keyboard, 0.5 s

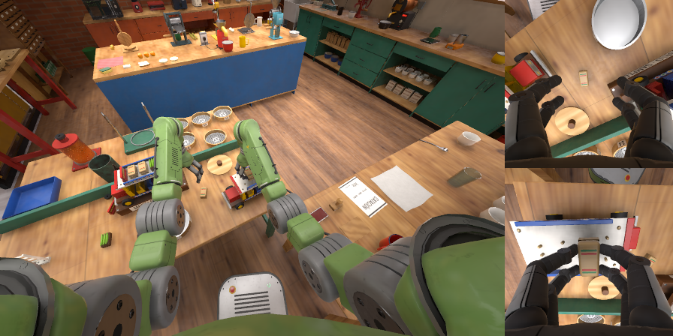R -17 653 462, 1 100 -1, -86 0 -50, 25, tips 19 -20 146, 18 21 146, -18 21 146, -18 -20 146. L -288 636 424, 0 99 -13, -100 1 7, 82, tips 19 49 147, 18 -49 147, -18 -49 147, -18 48 147. Base. Camera 840, 0 80 60, 100 0 0

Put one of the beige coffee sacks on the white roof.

R> d1 f6 w1 x14 L> a5 r1 s1 q1 x19 thumb 0 -8 -1 index 0 13 -1 middle 0 13 -1 ring 0 -13 -1
